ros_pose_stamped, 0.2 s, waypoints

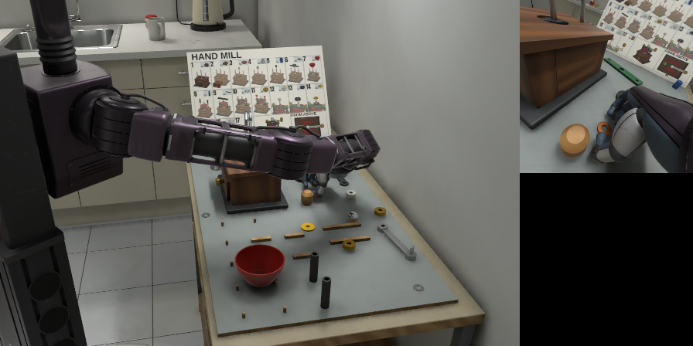R 528 -234 16, -36 16 -92, 40 92 1, 18, tips 14 18 90, 14 61 91, 5 37 62, -8 34 56, -18 33 50. Base. Camera -354 -936 656, 63 63 -46, 70 -71 0
pose: {position: {x: 0.5278, y: -0.2339, z: 0.0158}, orientation: {x: -0.200, y: -0.959, z: -0.044, w: 0.197}}
gripper: {position: 0.0180}
thumb: {thumb_x: 0.0142, thumb_y: 0.0181, thumb_z: 0.0900}
index: {index_x: 0.0139, index_y: 0.0607, index_z: 0.0913}
middle: {middle_x: 0.0052, middle_y: 0.0366, middle_z: 0.0623}
ring: {ring_x: -0.0084, ring_y: 0.0337, ring_z: 0.0555}
little: {little_x: -0.0182, little_y: 0.0327, little_z: 0.0500}
base: {forward: 0.0000, left: 0.0000, turn_left: 0.000}

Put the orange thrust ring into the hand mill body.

pose: {position: {x: 0.5279, y: -0.2357, z: 0.0102}, orientation: {x: -0.201, y: -0.959, z: -0.044, w: 0.197}}
gripper: {position: 0.0182}
thumb: {thumb_x: 0.0142, thumb_y: 0.0179, thumb_z: 0.0901}
index: {index_x: 0.0139, index_y: 0.0608, index_z: 0.0914}
middle: {middle_x: 0.0053, middle_y: 0.0364, middle_z: 0.0626}
ring: {ring_x: -0.0085, ring_y: 0.0331, ring_z: 0.0557}
little: {little_x: -0.0184, little_y: 0.0327, little_z: 0.0501}
base: {forward: 0.0001, left: -0.0001, turn_left: 0.000}
